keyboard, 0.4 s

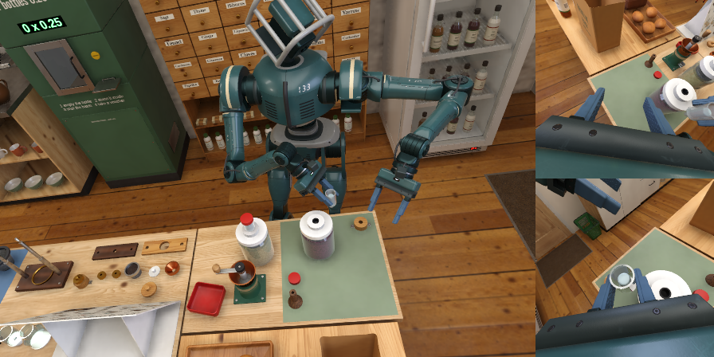R 50 897 722, 62 67 -41, -55 0 -84, 32. L 189 864 619, -47 70 -53, -74 1 67, 68. Base. Camera 1116, -13 72 68, 98 17 0

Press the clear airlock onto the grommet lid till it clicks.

R> a50 r5 s14 e2 x32
